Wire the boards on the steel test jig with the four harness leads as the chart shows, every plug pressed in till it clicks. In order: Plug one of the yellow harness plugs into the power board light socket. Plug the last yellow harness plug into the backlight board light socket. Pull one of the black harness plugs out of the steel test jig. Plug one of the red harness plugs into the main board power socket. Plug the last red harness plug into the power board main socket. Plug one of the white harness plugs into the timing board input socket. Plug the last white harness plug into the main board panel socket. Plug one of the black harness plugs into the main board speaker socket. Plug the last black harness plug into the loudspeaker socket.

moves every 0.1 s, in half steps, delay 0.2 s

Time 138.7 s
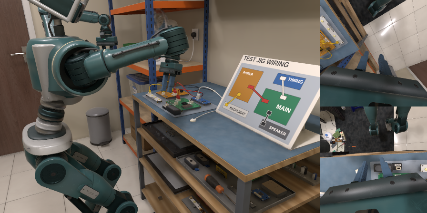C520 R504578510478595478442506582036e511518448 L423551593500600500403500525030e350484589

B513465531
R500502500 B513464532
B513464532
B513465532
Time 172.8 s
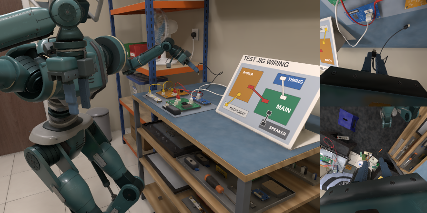C520 R450551381500600500535500594033e384517352 L546567576574567496505500600012e444564606

B504466558
B503469554
B503471550
B503475544
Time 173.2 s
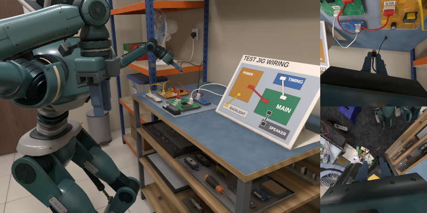C520 R465551375499600500517500599033e406517335 L524567585573567510487500599012e418564596

B502479536
B501484528
B500489519
B500494510
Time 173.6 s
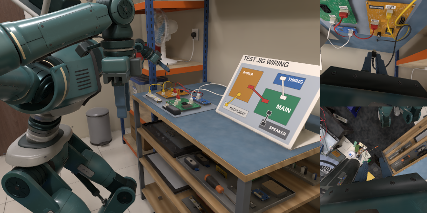C520 R477551374499600500504500600033e423517326 L507567589571567520474500596012e401564585

hold
hold
hold
hold
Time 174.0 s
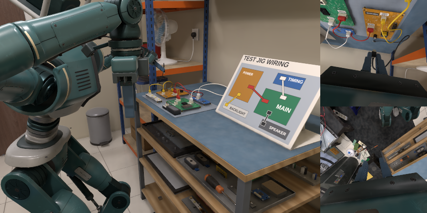C520 R480551373499600500500500600033e428517324 L502567590571567522470500595012e396564582

L502500498
L511502493500498498500
L524504483497496494500
L538506467495494489500
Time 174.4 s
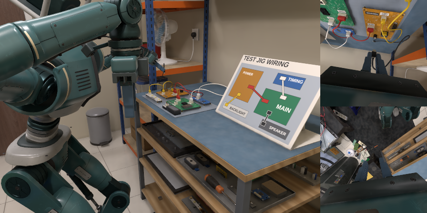C520 R480551374500600500500500600033e428517324 L502567590571567522470500595012e396564582

L552508449492492485500
L560510430490492483500
L563508418490492483500
L552508409488492487500
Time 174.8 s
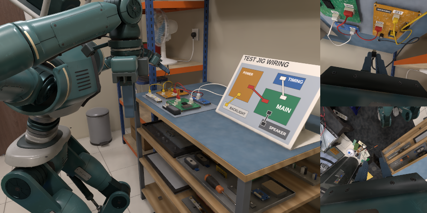C520 R480551374500600500500500600033e428517324 L510569583574563523466506594012e400561584

L537510409489494491500
L518516415494496497500
L503526423498498504500e569380502
L490542435503498512500e573386489
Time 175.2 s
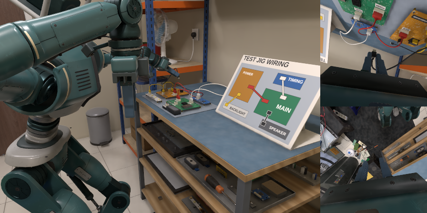C520 R480551374500600500500500600033e428517324 L521571564578557523461516591012e413547589

L483554442508498517500e582406478
L479556456510498517500e579432470
L478554468510500517500
L481544480510500515500
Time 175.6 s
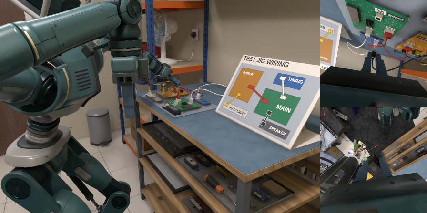C520 R480551374499600500500500600033e428517324 L520579550574562527458511590012e429523587

L488530487507500509500
L495514495
L498504500500500502500
hold
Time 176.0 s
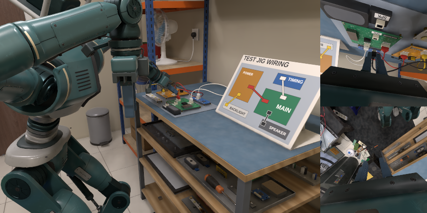C520 R480551374500600500500500600033e428517324 L516589545567567532457500590012e441516581

hold
hold
L500510498
L497522494
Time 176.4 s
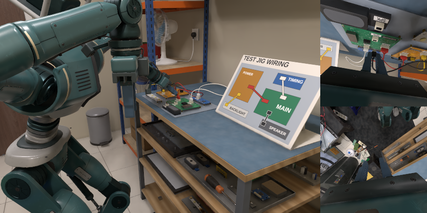C520 R480551374500600500500500600033e428517324 L516589545567568532457500590012e442516581

L497528494502498500500
L497530494
L500526496
L500518500e515496492
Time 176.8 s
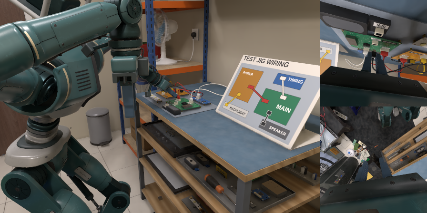C520 R480551374500600500500500600033e428517324 L515593544566567533456499590012e445517580

L500510500e513488490
L500510500e511488491
L500510500506500503500e522488483
L500510500511500507500
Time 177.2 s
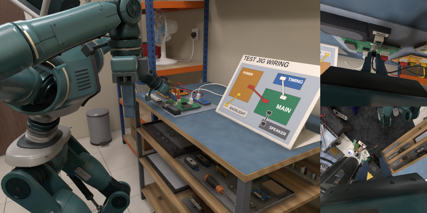C520 R480551374500600500500500600033e428517324 L515597543567567533456499590012e449516578

L500512500505500505500
L498514502496500500500
L498514504483500496500
L497514504477500495500
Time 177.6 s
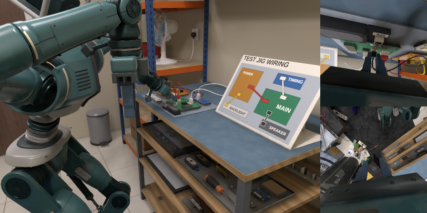C520 R480551373500600500500500600033e428517324 L515597543566566537456494590012e453514575

hold
L498512502498500504500
L498512500507500507500
L500512500507500507500
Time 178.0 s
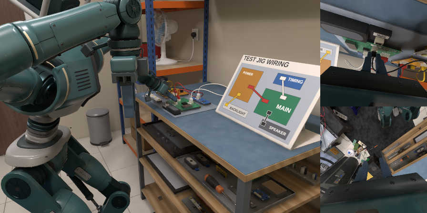C520 R480551374500600500500500600033e428517324 L515597543570566529457506590012e446517580

L500512500505500507500
hold
L498512502
hold
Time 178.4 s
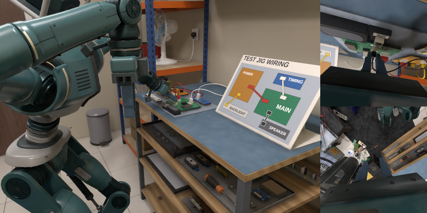C520 R480551373500600500500500600033e428517324 L515597543568566533456500590012e450516577

L498514502
L500516500507500507500
L500518498513500510500
hold
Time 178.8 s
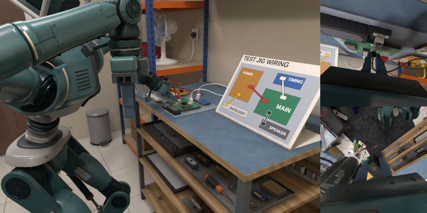C520 R480551373500600500500500600033e428517324 L515597543568566533456499590012e450516577

L498518502497500504500
L498514502488500499500
L498514504484500498500
L497514504481500496500
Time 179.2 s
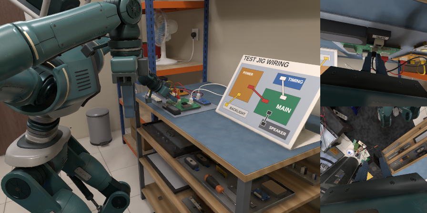C520 R480551373500600500500500600033e428517324 L515598543566565537456493590012e454515574

L497514504481500494500
L498514502488500499500
L498514502497500504500
L498516502507500509500
